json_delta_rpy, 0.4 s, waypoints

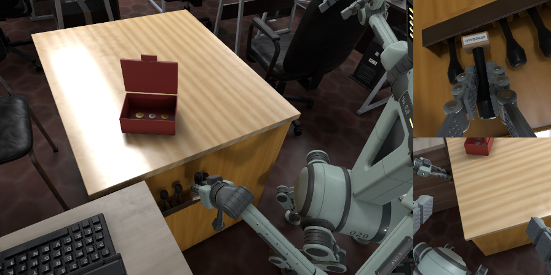R 375 -210 1030, 64 46 -61, 37 -88 -28, 116. L 628 229 627, 48 -52 -71, 77 63 7, 13. Camera 539 719 1378, 11 -67 -73, -96 -26 9

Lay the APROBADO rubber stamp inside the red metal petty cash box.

{"right": {"position": {"x": -0.1, "y": -0.1, "z": 0.0}}, "left": {"position": {"x": -27.0, "y": 17.8, "z": 40.4}, "rotation": {"roll": 14.7, "pitch": 1.5, "yaw": -15.5}, "grip": 0.00}}
